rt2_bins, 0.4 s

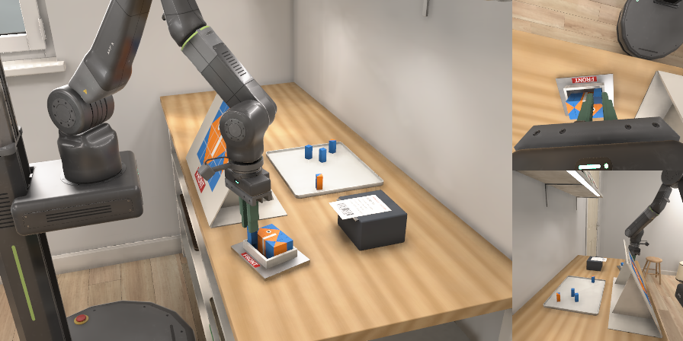R 382 -379 76, 1 -1 -100, -28 96 -1, 15. Base. Camera 163 -1298 650, 23 87 -43, 96 -27 -3

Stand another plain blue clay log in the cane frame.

0 128 129 116 128 128 128 226 128 128 128
